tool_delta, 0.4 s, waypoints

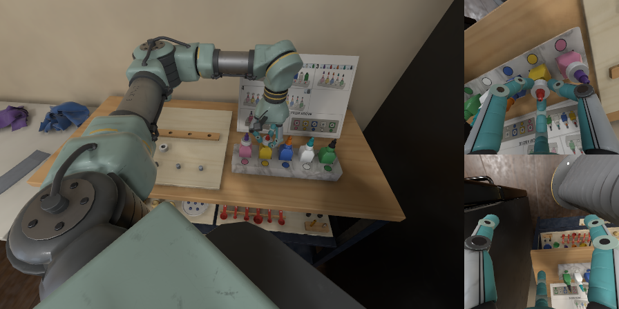R 394 280 -10, 0 100 0, -76 0 65, 142, tips 0 -82 147, 71 41 147, -71 41 147. L 110 424 436, 0 100 0, -100 0 3, 28, tips 0 19 146, 19 -11 146, -21 -12 146. Base. Head 41 49. Camera 1402, 0 75 66, 100 0 0

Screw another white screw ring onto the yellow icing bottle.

R500500500500500499500 L498500504500499566486t500489495i485507493m514508494 B500500500 E499500
